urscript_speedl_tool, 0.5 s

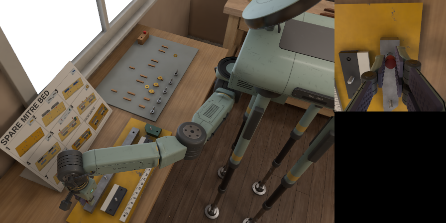R -265 921 334, -3 100 -1, -91 -2 41, 14. Base. Camera 1007, 1 79 61, 100 -1 0

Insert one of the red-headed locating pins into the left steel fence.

speedl(in_tool([-0.001, 0.000, 0.041, 0.00, 0.00, 0.00]), a=5)
rq_move(255)
set_base([0.000, 0.000, 0.000])
